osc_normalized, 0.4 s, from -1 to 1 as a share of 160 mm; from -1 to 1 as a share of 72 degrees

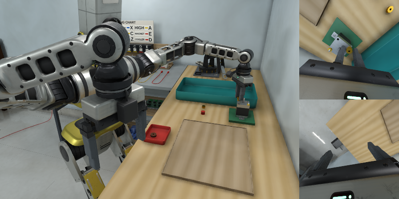R 462 -257 1099, 0 0 -100, 0 100 0, 110. L 388 571 907, 0 0 -100, -79 62 0, 26. Base. Camera 758 -473 1369, -63 65 -42, 73 68 -3

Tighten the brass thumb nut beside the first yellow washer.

[0.000, 0.000, 0.000, 0.000, 0.000, 0.000, -1.00, 0.000, 0.002, -0.002, -0.002, 0.002, 0.715, 0.53, 0.000, 0.000, 0.000]
